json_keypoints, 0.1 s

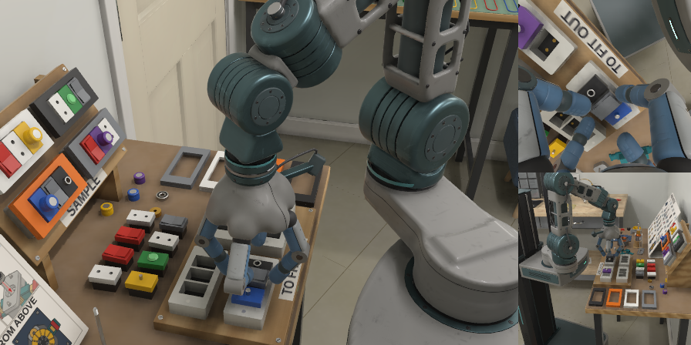R 310 138 923, 0 -1 -100, -30 95 -1, 48, tips 0 -33 129, 32 0 158, 0 34 127, -32 0 157. Base. Camera 37 584 1453, 41 -70 -58, -86 -51 0
{"arm": {"points": [310.1, 138.8, 1042.6, 320.5, 105.4, 922.9, 299.9, 169.8, 922.3], "thumb": [0.0, -32.9, 128.5], "index": [32.2, 0.0, 157.7], "middle": [0.0, 33.7, 127.5], "ring": [-32.3, 0.0, 157.5]}, "base": [0.0, 0.0, 0.000]}

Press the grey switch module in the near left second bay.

{"arm": {"points": [293.8, 133.2, 1054.5, 304.1, 99.5, 934.9, 283.5, 164.0, 934.2], "thumb": [0.0, -33.0, 128.6], "index": [32.0, 0.0, 158.3], "middle": [0.0, 33.1, 127.7], "ring": [-33.2, 0.0, 158.1]}, "base": [-0.1, 0.0, 0.000]}
